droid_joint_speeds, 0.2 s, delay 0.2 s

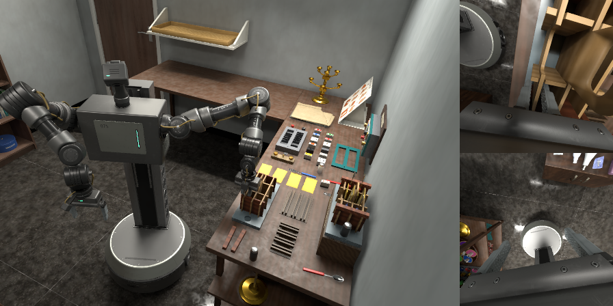R joints 133 -4 -134 110 -34 27 -159, 455 -35 161, 0 0 -100, 0 -100 0, 110. L joints 34 116 -60 129 -58 3 -92, 206 586 83, 1 0 -100, 37 93 1, 20. Torso joints 653. Base. Camera 1221 489 1063, -81 0 -58, -4 100 6

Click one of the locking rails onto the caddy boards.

[0.00, 0.00, 0.00, -0.01, 0.00, 0.00, 0.00, 0.00, -0.04, 0.18, 0.44, 0.03, -0.23, 0.36, 0.07, 0.62, 0.000, 0.000, 0.000, 0.00]
